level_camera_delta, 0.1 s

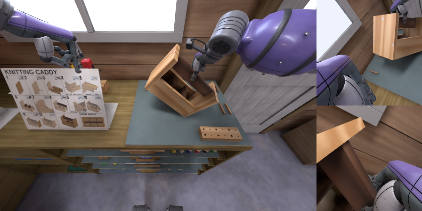R 154 273 409, -11 99 2, 21 0 98, 12, tips 15 32 124, 23 59 125, 5 59 125, -10 42 56. L -243 166 288, 0 100 0, -58 0 -81, 0, tips 21 -44 80, 17 -47 124, 6 -43 75, -10 -41 66. Base. Head 1 49. Camera 500, 0 75 66, 100 0 0

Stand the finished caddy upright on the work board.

R475508507497501485489t504535483i497482492m500483492r500501500 L500500501t501500500i500499501m500500500r500500500 B500500500
